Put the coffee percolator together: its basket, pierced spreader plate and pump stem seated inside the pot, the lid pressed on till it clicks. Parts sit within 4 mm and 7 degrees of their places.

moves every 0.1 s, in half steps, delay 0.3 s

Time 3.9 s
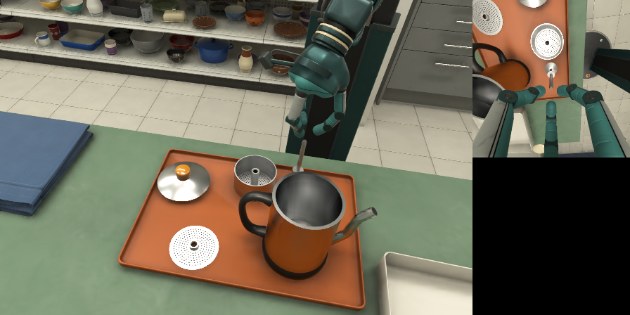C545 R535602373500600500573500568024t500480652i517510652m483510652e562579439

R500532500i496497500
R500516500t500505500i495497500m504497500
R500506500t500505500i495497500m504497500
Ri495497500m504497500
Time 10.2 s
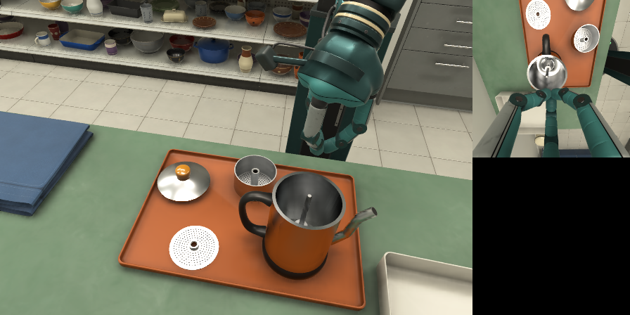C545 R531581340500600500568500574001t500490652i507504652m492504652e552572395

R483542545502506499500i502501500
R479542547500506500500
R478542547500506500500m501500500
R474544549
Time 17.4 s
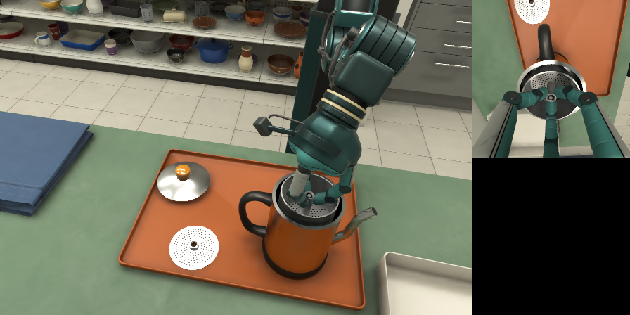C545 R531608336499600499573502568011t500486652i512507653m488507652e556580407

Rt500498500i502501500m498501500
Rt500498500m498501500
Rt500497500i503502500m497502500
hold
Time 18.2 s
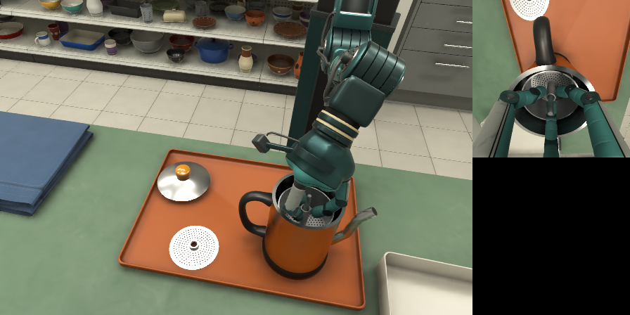C545 R531614336499600498573502568021t500481652i516509653m484509653e557581409

R497434499502500499500t500499500
R487430499t500498500i502501500m498501500
R462436498t500497500m497502500
R435446497502502499500i502501500
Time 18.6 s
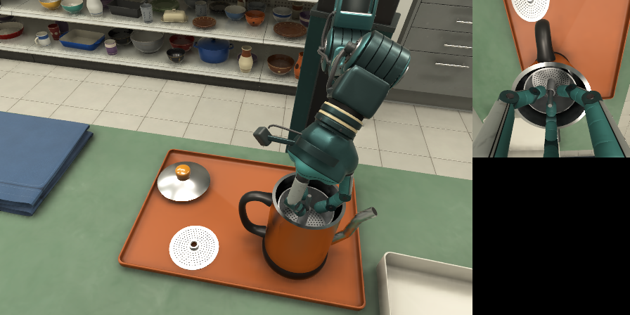C545 R531609336499600498573502568022t500481652i517510653m484510653e556580408

R417462496
R411478497
R407494498500502500500
R407508498
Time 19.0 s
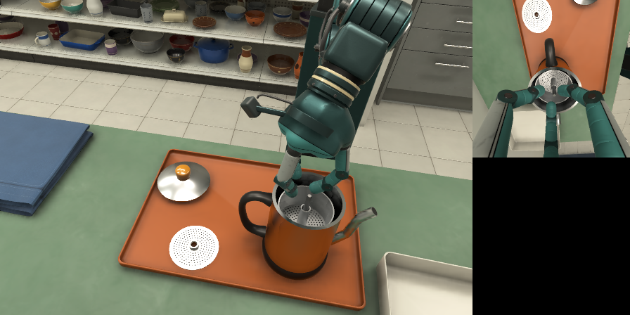C545 R524596336499600499574501568027t500478653i519511653m481511653e552576401

R408522500500504500500
R412536500
R420552503498504501500
R429564504498504501500
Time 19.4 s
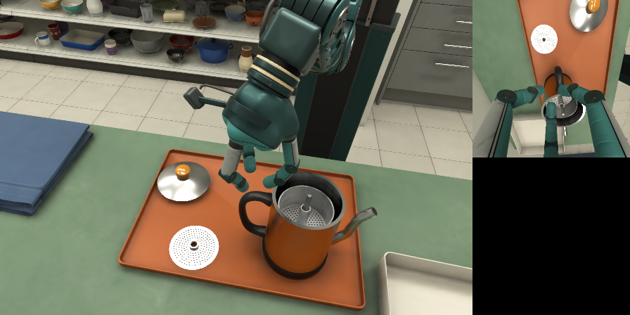C545 R505594335500600500575500567028t500478653i519511652m481511653e542571398

R443576506498504501500
R455586507499504503500
R470594507
R482592504498502501500
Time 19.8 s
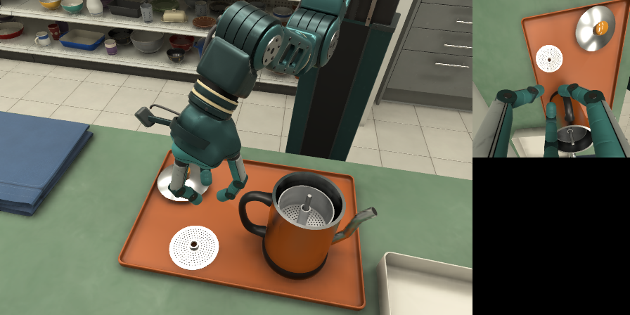C545 R488604335500600500576500565028t500478653i519511652m481511653e534569399

R493584503498502501500
R499574503
R503554501501502502500
R504534500
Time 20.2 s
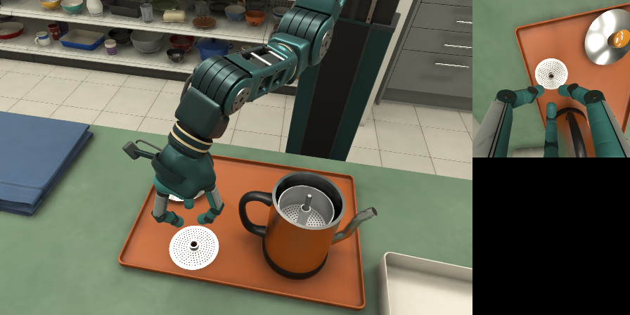C545 R481623337500600500578500563028t500478653i519511652m481511653e532570402

R504516498
hold
hold
R500498500
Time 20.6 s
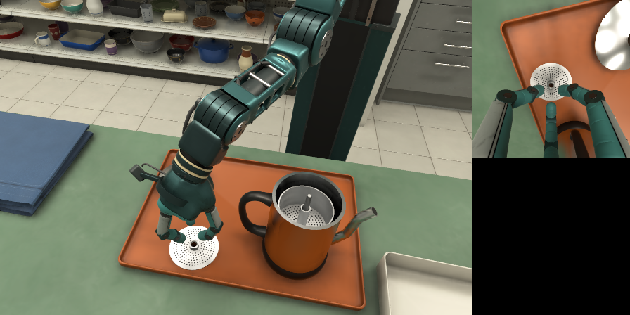C545 R481635337500600500579500562028t500478653i519511652m481511653e532570402

hold
hold
R500516500
R500530500499502498500
R502538499
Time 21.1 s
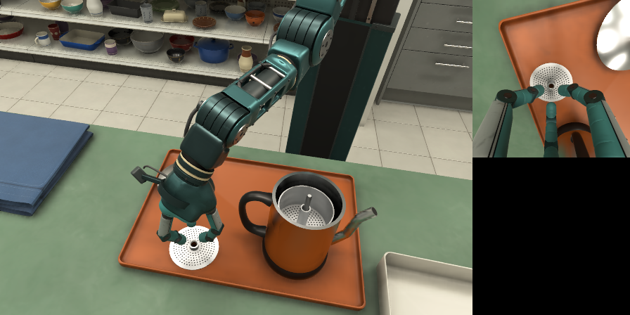C545 R481635337499600500579500562028t500478653i519511652m481511653e533570402

R502536499t500503500i498499500m503498500
R500530500t500505500i496498500m505497500
R500522500t500505500
Rt500505500i496498500m505497500
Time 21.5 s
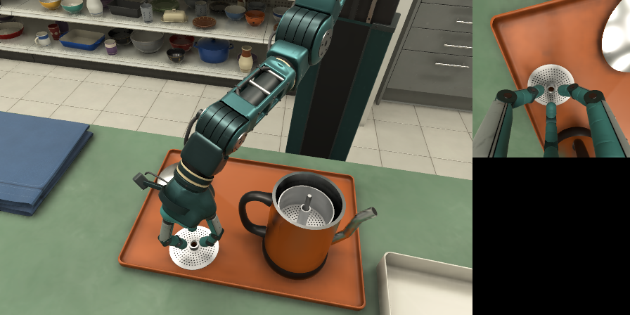C545 R481641337500600500579500561028t500478653i519511652m481511653e532569401

Rt500505500i496498500m505497500
Rt500505500i496498500m505497500
Rt500502499i498499499m502499499
Rt500505497i494496496m506496496
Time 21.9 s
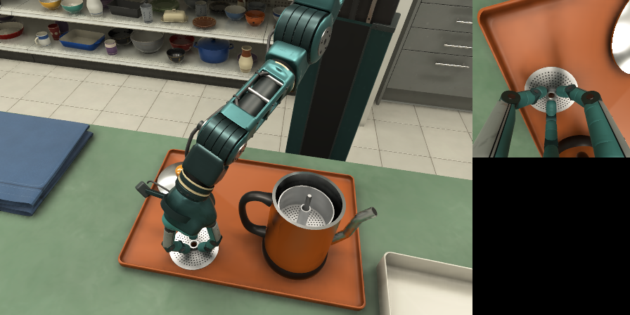C545 R481645337500600500579500561018t500483653i515509652m485509653e531568399

Ri493496496m507496496
hold
Ri494497497
R499498503
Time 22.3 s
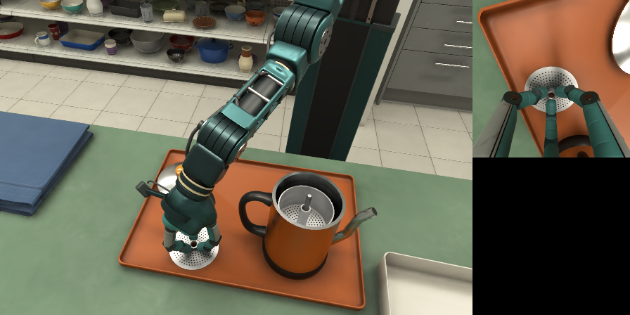C545 R481645337500600500579500561015t500485653i514508652m487508653e531568400

R496472502
R496440502500498500500
R496410502
R499394503500498500500
R504384498500498500500
R512386497500496500500
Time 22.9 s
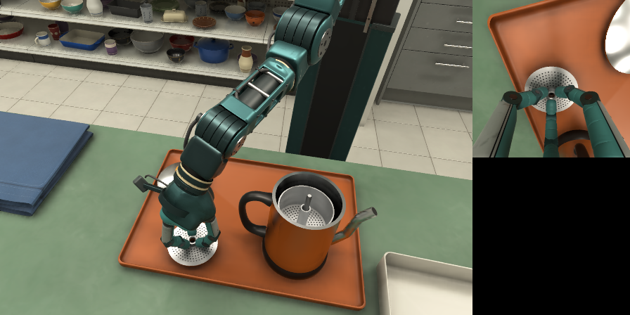C545 R481639337500600500579500562014t500485652i514508652m487508653e532570401

R526392495
R543400494502496499500
R566416494
R584436497502496499500
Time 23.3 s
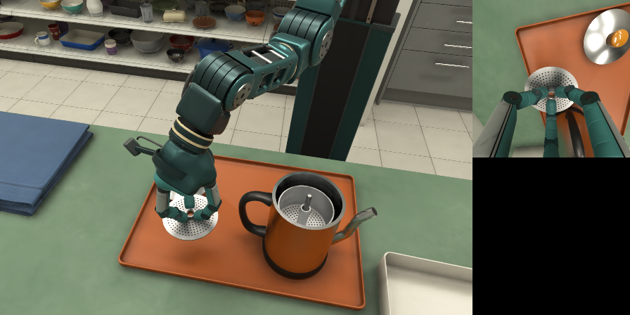C545 R482616337499600499578501563014t500485652i514508652m487508653e533571402

R602458498
R610474496501496497500
R611486498
R607496498502498499500
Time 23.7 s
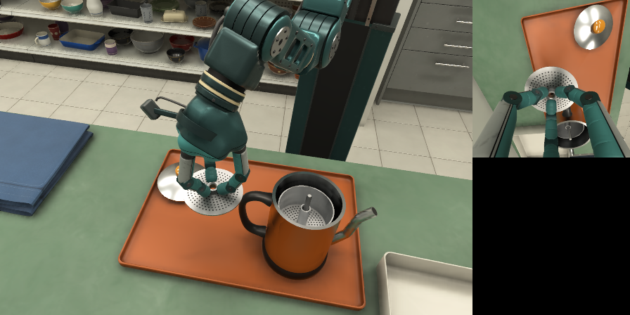C545 R494599336499600499576501565014t500485652i514508652m487508653e537571400

R598504497500498500500
R583508500500496500500
R562508501
R539506500
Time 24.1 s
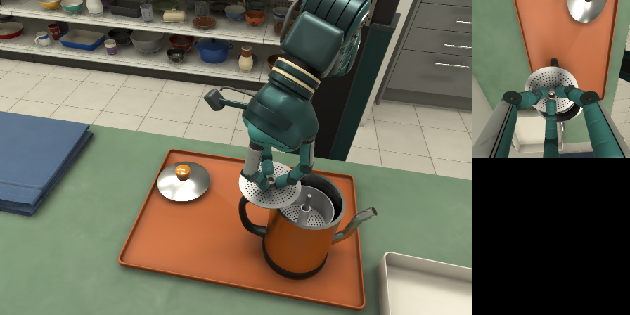C545 R517595336500600500575500567014t500485652i514508652m487508653e548574400

R517502499
hold
R500500500
hold
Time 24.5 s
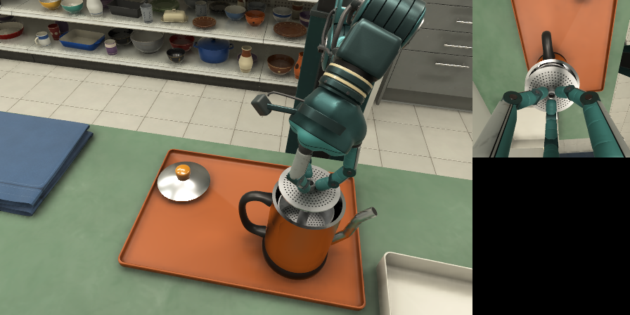C545 R531597336499600499573501568014t500485652i514508652m487508653e555577401

R500500500
hold
hold
R500514500501500497500
R500526500500500496500
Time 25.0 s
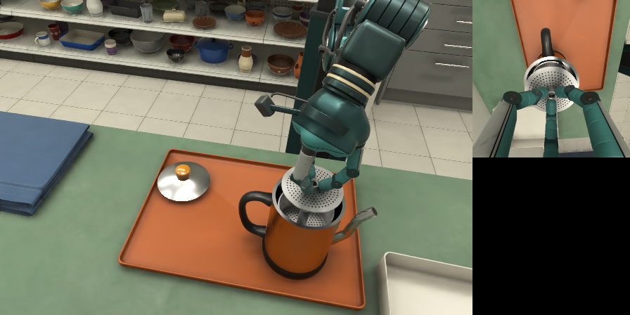C545 R531597336500600500573500568014t500485652i514508652m487508653e555577401

R498530501
R498526501
R500530500
R500534500t500503498i496497498m505497497
R500534500t500501499i499499499m502499499
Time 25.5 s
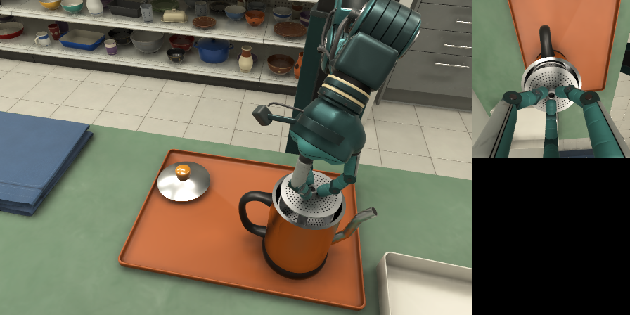C545 R531601336502600500573499568014t500485652i514508652m487508653e555578403

R500524500t500499500i501500500m499500500
R500514500t500499500i501501500m499501500
Rt500498500i502501500m498501500
Rt500497500i502501500m498501500
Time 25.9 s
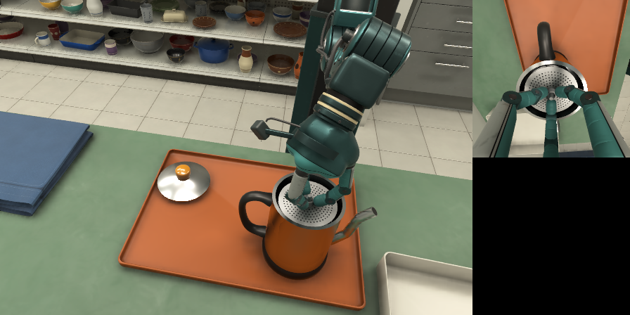C545 R531608336502600500573499568015t500484652i514508652m487508653e555579406

Rt500495500i504502500m497502500
hold
Rt500497500i502501500
R500496500
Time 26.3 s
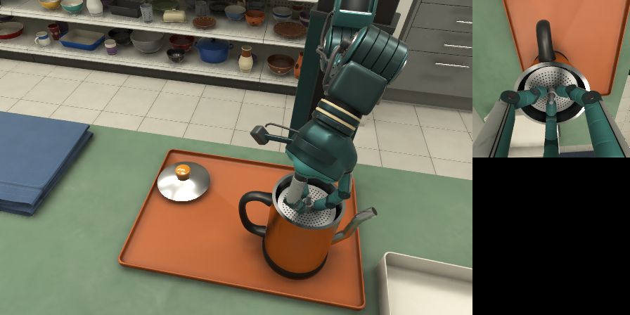C545 R531609336502600500573499568020t500482652i516510652m485509653e555580406

R500472500500504500500
R500446500500508500500t500497500i503502500m496502500
R490438507501510502500t500492500i508505500m491505500
R475446518501514502500t500491500m491505500
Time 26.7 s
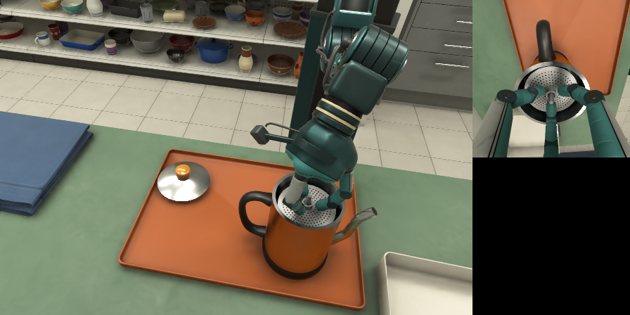C545 R531609336502600500574499568026t500478652i519511652m482510653e556580406

R456464533501518502500
R441480544500520500500
R428500555502522499500
R420514561502524499500
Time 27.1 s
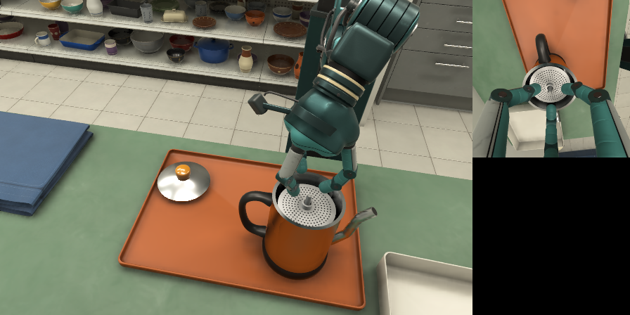C545 R528597338501600499579500561042t500470652i525515652m475514653e554577402

R414528563501526502500
R414536561501526502500
R415544560501526502500
R417550560501526502500
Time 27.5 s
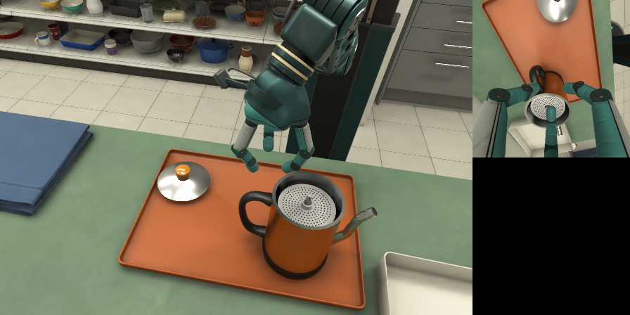C545 R512598350501600500588499547045t500469652i527515652m473515653e548579406

R419556559501526502500
R420560556500526500500
R424562554500524500500
R429560552501522502500
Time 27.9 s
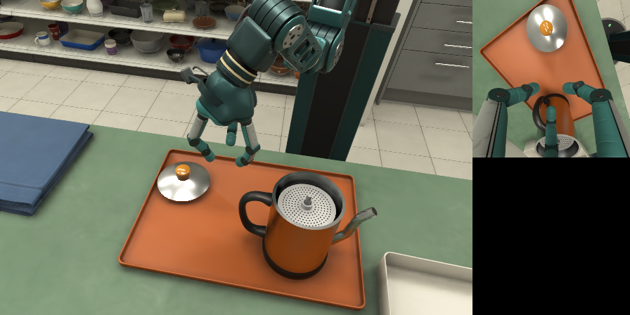C545 R495607362501600500596500529045t500469652i527515652m473516653e544581415

R437554546501520502500
R447548537499518503500
R461534526499514503500
R477522517501510502500
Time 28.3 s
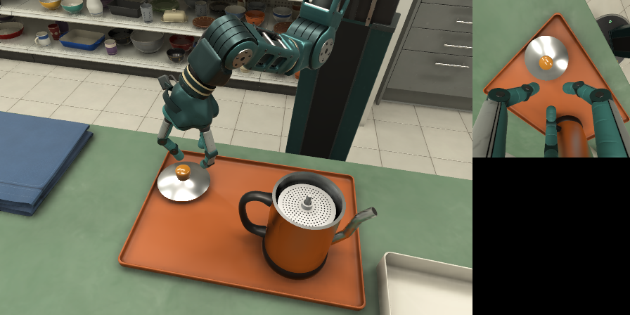C545 R479620374501600500599499513046t500469652i527515652m473516653e540583421

R490510507
hold
hold
hold
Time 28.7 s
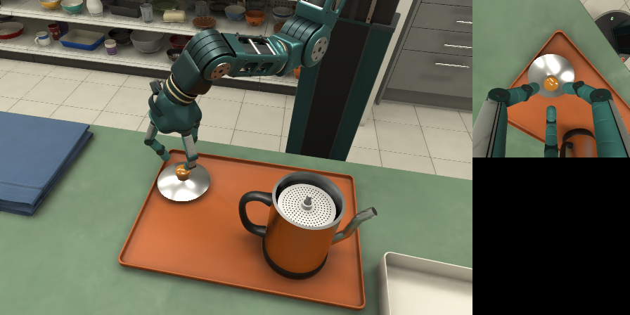C545 R472627379500600500600500503046t500469652i527515652m473516653e537583423

hold
R500520500
R500540500500502500500
R502554499
R502552499t500502500i498499500m503498500
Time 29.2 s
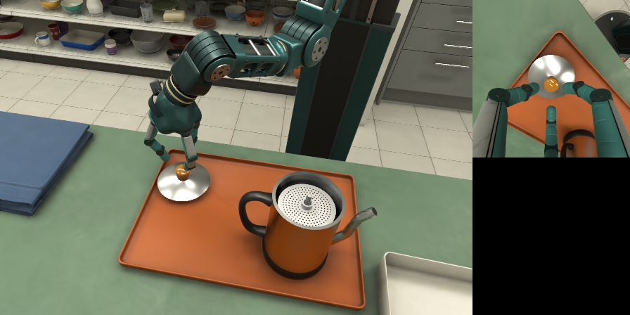C545 R472627379500600500600500503046t500469652i527515652m473516653e537583423

R500544500t500504500i496498500m505497500
R500530500t500504500
R500514500t500504500i496498500m505497499
Rt500504500i496498500m505497499
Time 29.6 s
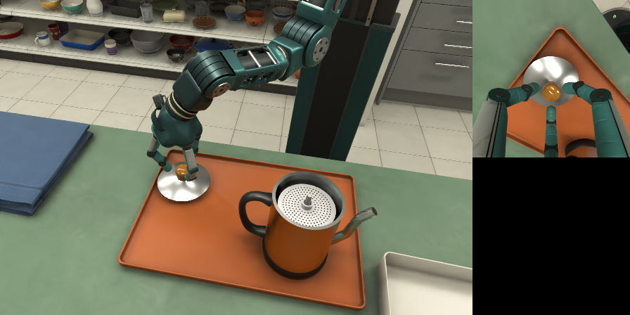C545 R472636379500600500600500503045t500469652i527515652m473515653e538583423

R500500500t500504500i496498500m505497500
Rt500504500i496498500m501499500
Rt500504500i499500500m499501500
Rt500503499i496497498m505497498
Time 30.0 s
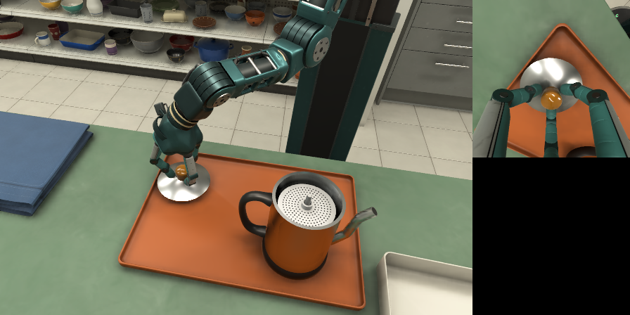C545 R472640379500600500600500503034t500474652i522513652m479512652e538583424

Rt500507497i490494495m512493495
Rt500508496i488493494m514492494
R502496499m512493494
R505478498500496500500
R510456493500492500500
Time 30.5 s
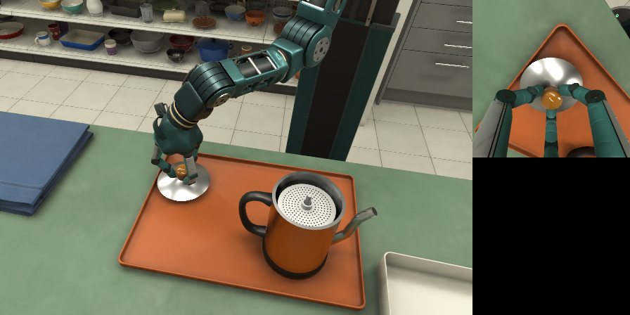C545 R472640379500600500600500503028t500477652i520512652m481511652e538583424

R521434488500490500500
R534420482500488500500
R545412478500484500500t500508497i487493494m513493494
R551408472502480499500t500510496i485492493m515492493
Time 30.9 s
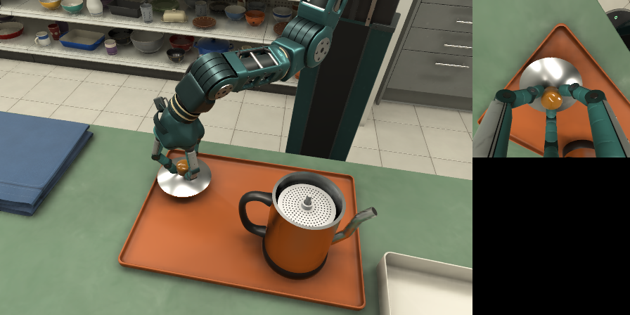C545 R473634378500600500600500506028t500478652i520512652m481511652e539583424

R557408465502478499500t500511495i484491492m517491491
R561410459500478500500
R567418454499476498500
R572426450501474497500
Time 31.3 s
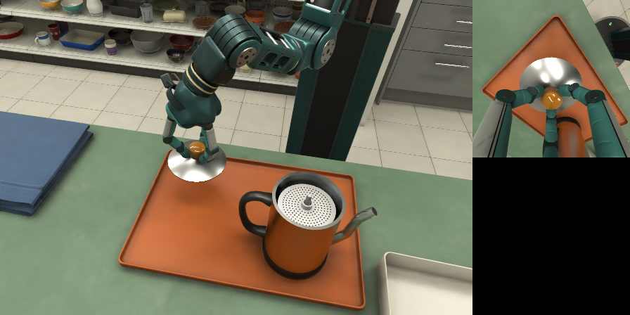C545 R483616373500600500598500518028t500478652i520511652m482511652e541584422

R577440443501474497500
R583450436500474500500
R586464433500472500500
R587472430499474498500
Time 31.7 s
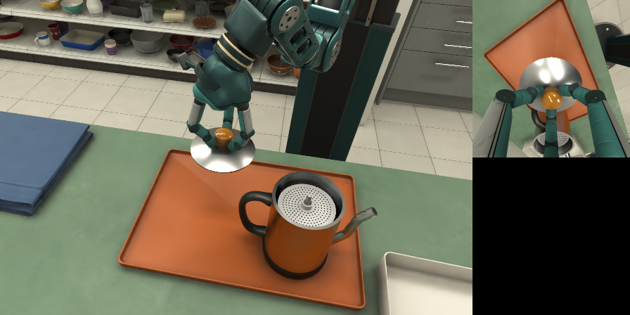C545 R497600363500600500594500535027t500478652i520511652m482511652e543581415

R585480431499474498500
R582486434499476498500
R573492443500478500500
R561496450500482500500
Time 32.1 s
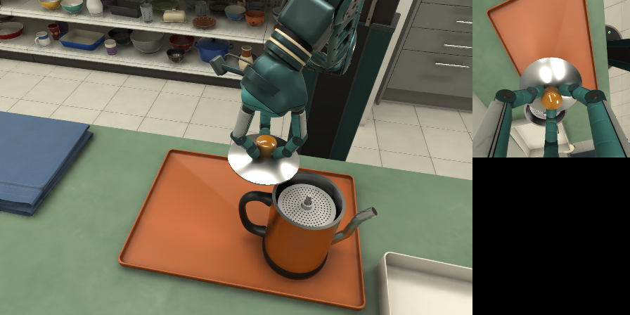C545 R515592349500600500585500552027t500478652i520511652m482511652e547578406

R543498465497484499500
R528498479497488499500i484492492m517492491
R514500492i483492492m517492491
R505498496499498498500i483492492m517492491
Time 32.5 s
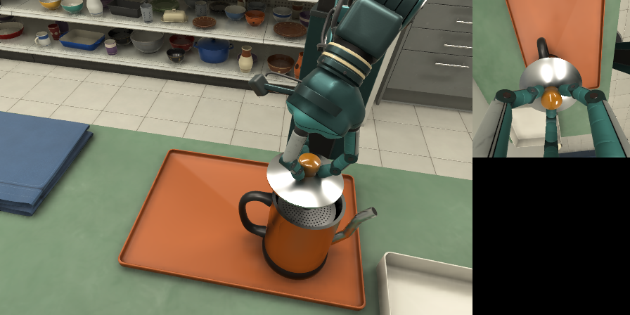C545 R530591337499600500576500565027t500478652i520511652m482511652e554575399

R500500500i483492492m517492492
Ri483492492m517492492
Ri483492492m517492492
Ri483492492m517492491
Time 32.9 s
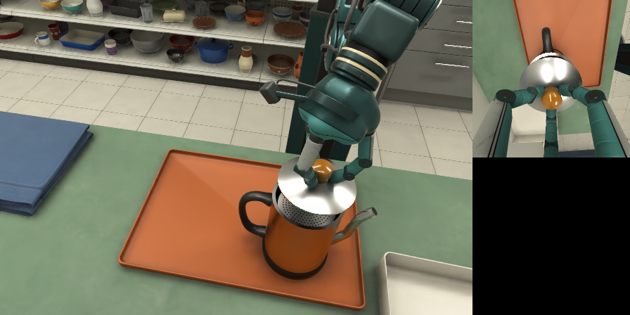C545 R532591335500600500573500568027t500478652i520511652m482511652e555575398

Ri483492492m517492491
Ri483492492m517492491
R498502501i483492492m517492492
R496516500502500499500i483492492m517492492
R494532501503500497500i483492492m517492492
R495538502505500496500i483493492m517492491
R495534502i483493492m517492491
